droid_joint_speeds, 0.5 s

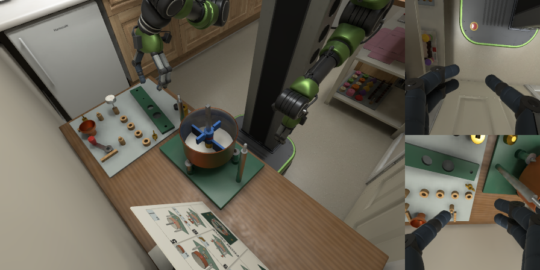R joints -23 1 123 -38 -109 -91, 480 -111 1004, 28 19 -94, -24 96 12, 61, tips 0 -40 145, 12 38 146, -12 38 146. L joints 0 -32 103 0 -110 0, 153 220 726, 0 0 -100, -100 1 0, 36, tips 0 27 146, 12 -26 147, -12 -26 147. Torso joints 695. Base. Camera 725 387 1429, -39 -46 -80, -72 70 -4

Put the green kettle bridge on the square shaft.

[0.29, -0.09, -0.16, 0.40, 0.62, -1.23, 0.52, 0.000, 0.000, 0.000, 0.000, 0.000, 0.000, 0.000, 0.000, 0.000, 0.00, 0.00, 0.00, 0.00, 0.00, 0.00, 0.71, 0.000, 0.000, 0.000, 0.000, 0.000, 0.000, 0.000, 0.000, 0.000, 0.000, 0.000, 0.000, 0.000]
